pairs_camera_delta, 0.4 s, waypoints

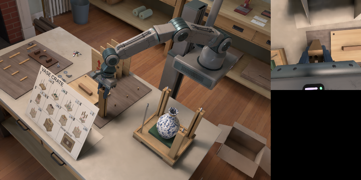R -171 21 1250, -25 78 57, -74 -53 41, 34. Base. Camera 1095, 13 -71 -70

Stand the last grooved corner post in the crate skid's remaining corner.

position x=+6 y=-21 z=-19 rotation rx=+0.0 ry=-0.1 rz=+0.1 grip=-10 | base forward=+0 left=+0 turn_left=+0.0
